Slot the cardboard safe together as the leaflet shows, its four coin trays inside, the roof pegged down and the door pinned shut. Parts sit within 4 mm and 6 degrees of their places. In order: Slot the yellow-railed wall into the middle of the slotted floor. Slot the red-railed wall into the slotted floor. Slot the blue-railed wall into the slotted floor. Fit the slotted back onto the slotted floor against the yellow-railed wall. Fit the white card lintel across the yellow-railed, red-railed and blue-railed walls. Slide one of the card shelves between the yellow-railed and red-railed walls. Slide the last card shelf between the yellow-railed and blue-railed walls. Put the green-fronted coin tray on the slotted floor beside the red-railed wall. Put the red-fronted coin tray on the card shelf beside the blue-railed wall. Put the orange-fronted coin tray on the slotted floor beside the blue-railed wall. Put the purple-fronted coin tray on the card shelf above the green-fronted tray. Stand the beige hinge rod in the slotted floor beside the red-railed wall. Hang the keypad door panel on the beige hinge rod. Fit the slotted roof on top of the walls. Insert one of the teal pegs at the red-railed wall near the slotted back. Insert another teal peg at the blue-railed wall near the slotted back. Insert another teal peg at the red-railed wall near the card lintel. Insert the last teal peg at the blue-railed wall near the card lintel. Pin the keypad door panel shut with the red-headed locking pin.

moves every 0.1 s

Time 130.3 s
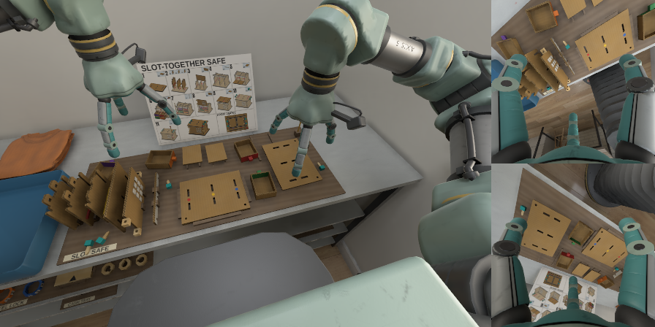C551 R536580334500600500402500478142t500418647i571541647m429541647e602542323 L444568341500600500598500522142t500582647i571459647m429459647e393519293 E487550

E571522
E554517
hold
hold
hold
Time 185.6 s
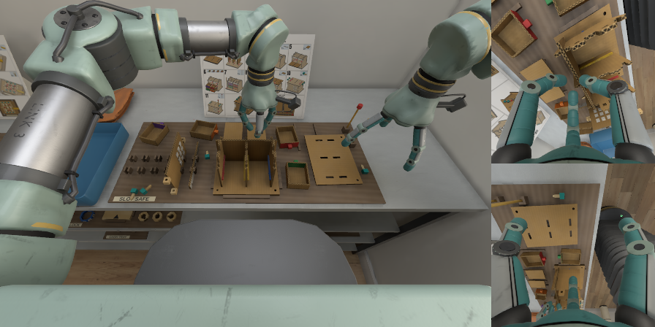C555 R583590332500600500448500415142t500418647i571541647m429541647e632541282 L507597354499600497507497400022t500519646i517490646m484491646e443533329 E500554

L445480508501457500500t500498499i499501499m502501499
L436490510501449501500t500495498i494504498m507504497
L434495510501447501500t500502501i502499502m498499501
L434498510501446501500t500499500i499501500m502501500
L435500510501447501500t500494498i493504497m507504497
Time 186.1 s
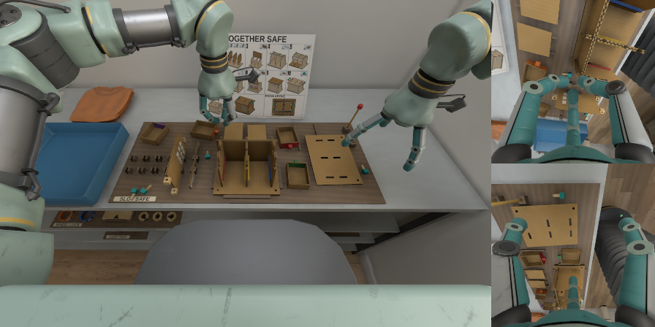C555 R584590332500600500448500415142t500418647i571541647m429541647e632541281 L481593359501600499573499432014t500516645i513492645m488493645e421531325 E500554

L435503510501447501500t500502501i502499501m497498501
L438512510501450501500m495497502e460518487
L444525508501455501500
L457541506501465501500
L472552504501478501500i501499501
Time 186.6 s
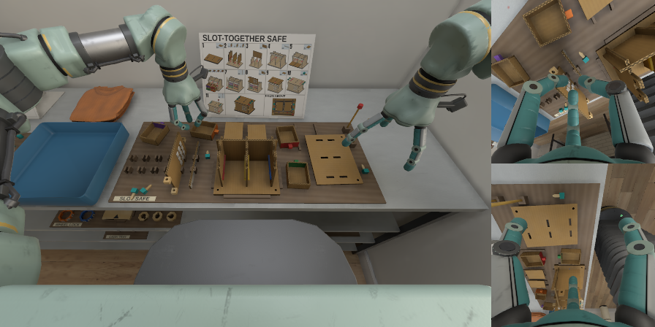C555 R584590332500600500448500415142t500418647i571541647m429541647e633541281 L458603363500600500600500492020t500518646i515491646m485491646e403539319 E500554

L486558502500489500500
L494558500500495500500
L498551499
L499539498
L500525499
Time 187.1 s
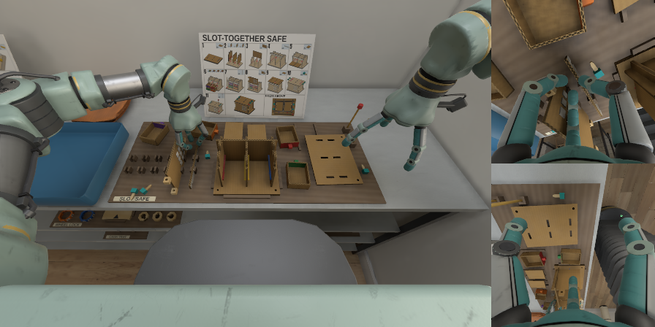C555 R584590332500600500448500415142t500418647i571541647m429541647e632541281 L455625364500600500600500499020t500518646i516491647m485491646e402553319 E500554

hold
hold
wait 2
L499499498
L499500498
L499505498501501499500
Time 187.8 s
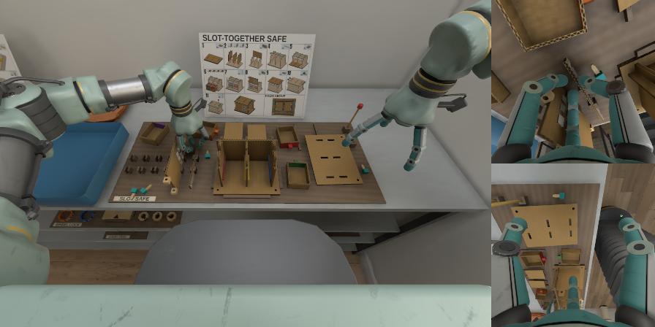C555 R584590332500600500448500415142t500418647i571541647m429541647e632541281 L455627364500600500600500499020t500518646i516491647m485491646e402556319 E500554

L500510498t500496500i496502500m503502500
L500513498i495503500
L500513498500500499500t500495500m504502500
L500509499t500495500i495503499m504502500
Lt500496500i495503499m504502500
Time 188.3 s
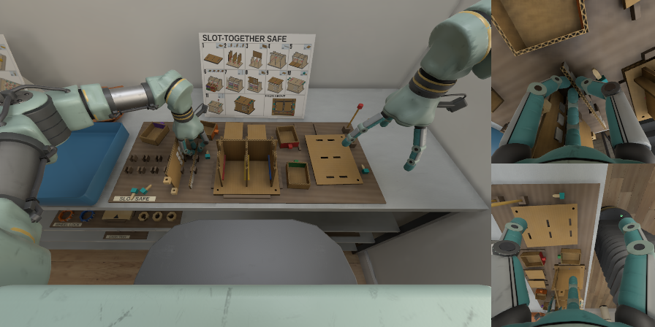C555 R584590332500600500448500415142t500418647i571541647m429541647e632541281 L456632363501600500600499498009t500513647i510493647m489493646e402559319 E500554

Lt500501500i496503500m504502500
Li496503500m499500500
Li495504500
Lt500498499i498502498m501501499
Lt500493498i494504496m507505497
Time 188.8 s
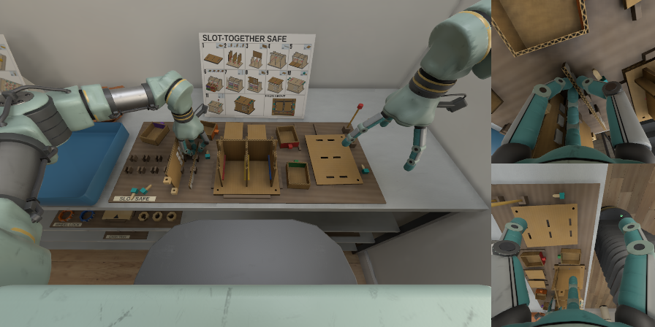C555 R584590332500600500448500415142t500418647i571541647m429541647e632541281 L456633364501600500600499498007t500514647i506495647m490494646e402559319 E500554

Lt500489495i490507492m512507493
Lt500488494i488509491m513508492
L499497499
L499490499
L499482499
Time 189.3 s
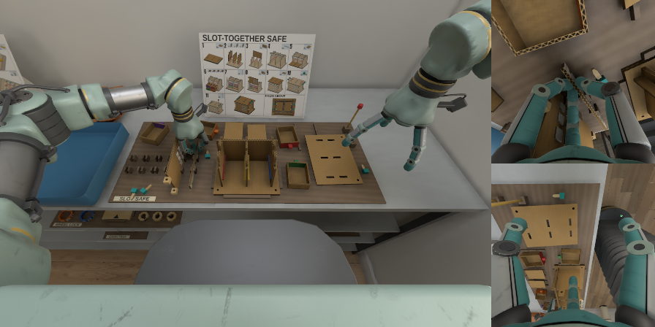C555 R584590332500600500448500415142t500418647i571541647m429541647e632541281 L456631363501600500600499498003t500512646i505495646m493495645e402559319 E500554

L499477499
L499477499
L499484498
hold
hold
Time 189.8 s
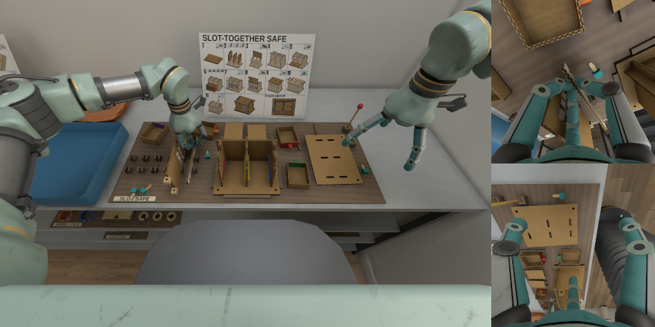C555 R584590332500600500448500415142t500418647i571541647m429541647e632541281 L455625363501600500600499498003t500512646i505495646m493495645e401554319 E500554

hold
hold
hold
L500499499
L501499499
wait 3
L499489499
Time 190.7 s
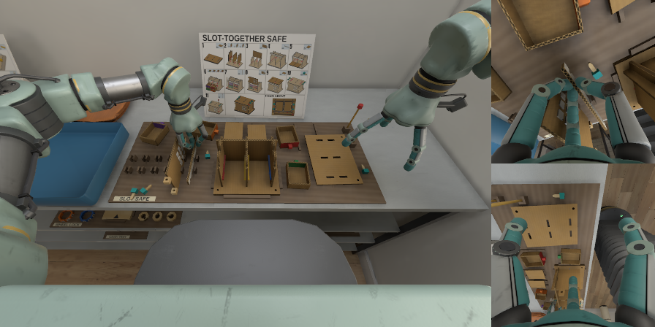C555 R584590332500600500448500415142t500418647i571541647m429541647e632541281 L456625363501600500600499498003t500512646i505495646m493495645e401554319 E500554

L499478499
L499463499
L499452498
L500443498500499500500
L502438496500496500500e503468500
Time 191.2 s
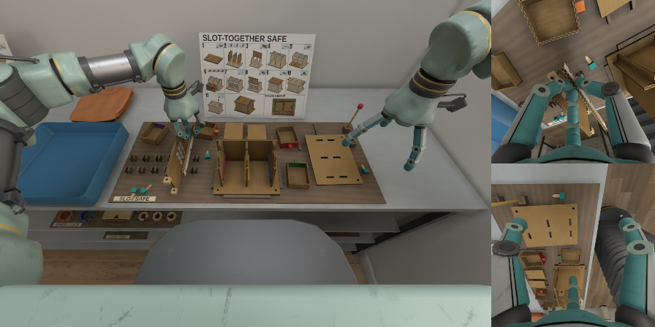C555 R584590332500600500448500415142t500418647i571541647m429541647e632541281 L456610363501600500600499498003t500512646i505495646m493495645e400545318 E500554

L508440489500488500500
L516445480500477499500
L525458470501464499500
L531471463501455499500
L534485458501449499500
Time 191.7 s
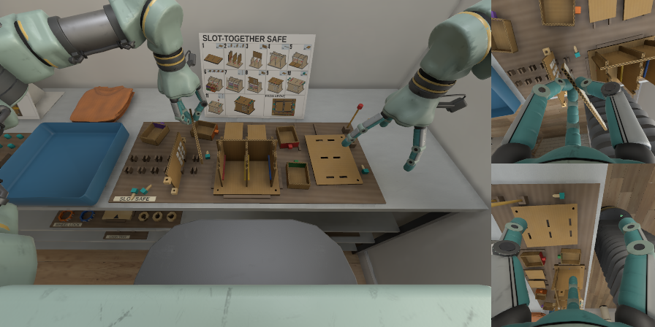C555 R584590332500600500448500415142t500418647i571541647m429541647e632541281 L463589355502600502594498535003t500512646i505495646m493495645e401535318 E500554

L535494457500447498500
L536499457500446498500
L536501457500446498500
L536505457501446498500e529524515
L534512459501448498500e532530515
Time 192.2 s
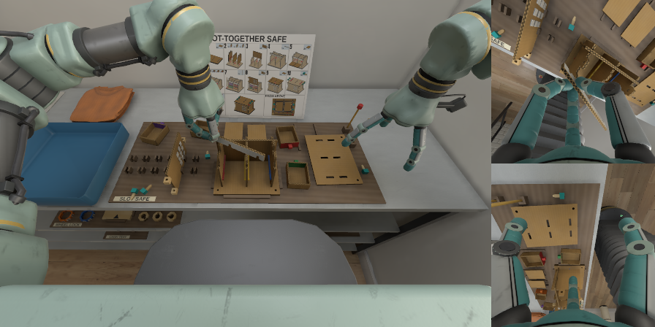C555 R584590332500600500448500415142t500418647i571541647m429541647e632541282 L479588337501600505541495591003t500512646i505495646m493495645e410541323 E500554

L526524467500459498500
L517533478500472499500
L507534489
L502528495500494500500
L499517498
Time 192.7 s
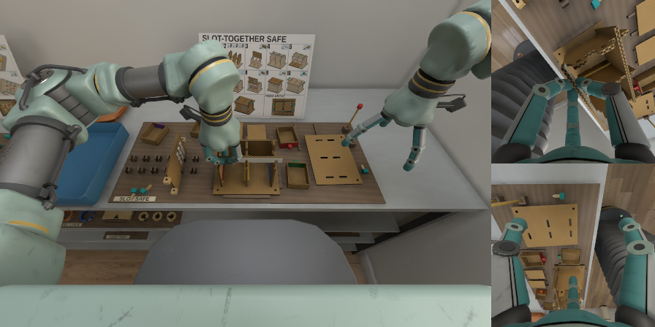C555 R583590332500600500448500415142t500418647i571541647m429541647e632541282 L486600328500600506503494600003t500512646i505495646m493495645e417554326 E500554

hold
hold
hold
L499499499
L499501500
L499503500500500499500
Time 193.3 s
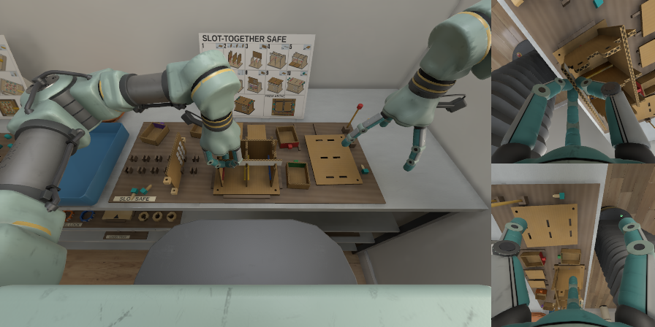C555 R584590332500600500448500415142t500418647i571541647m429541647e632541282 L486603328500600505502494600003t500512646i505495646m493495645e417556326 E500554

L499505500
L499506499
L499506499
L499506499
L499506499
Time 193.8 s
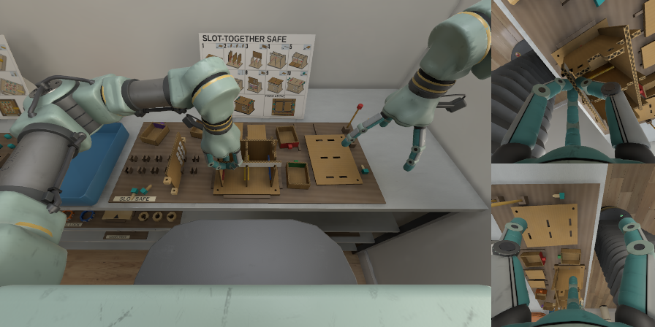C555 R584590332500600500448500415142t500418647i571541647m429541647e632541282 L486606328501600505502495600003t500512646i505495646m493495645e417558325 E500554

L499507499
L499507499
L499506499m510508494
L499506499
hold
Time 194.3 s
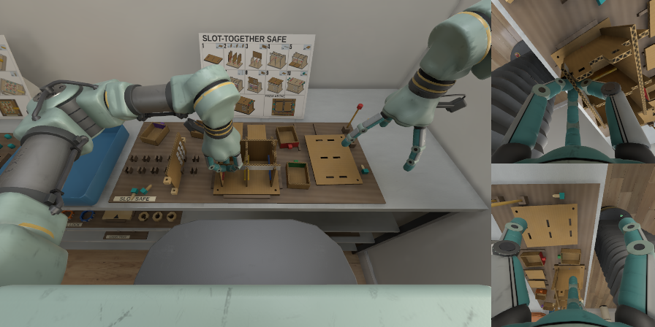C555 R584590332500600500448500415142t500418647i571541647m429541647e632541282 L486608328501600505502495600002t500512646i505495645m493495645e416560325 E500554

hold
Li491509494m512507493
L499499499i490508493
hold
hold
